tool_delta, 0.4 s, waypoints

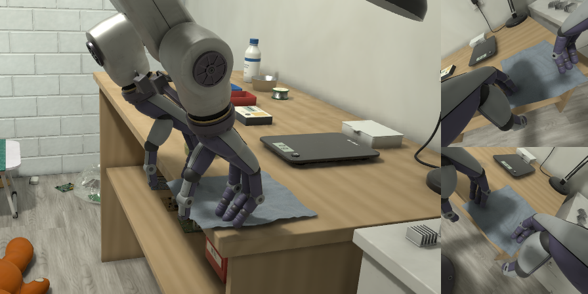R -2 341 745, -27 96 -3, 77 24 59, 59, tips 17 13 137, 26 89 138, 6 89 139, -15 91 134. L -62 345 885, -4 98 -18, -86 -12 -49, 59, tips 16 -13 137, 26 -89 138, 6 -88 138, -15 -91 134. Camera 368, 2 31 95, 100 -6 0

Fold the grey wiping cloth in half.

R500489502502500500501t500500500i500500500m500501499r500500500 L500511501499500500501t501499500i500500500m500499500r500500500
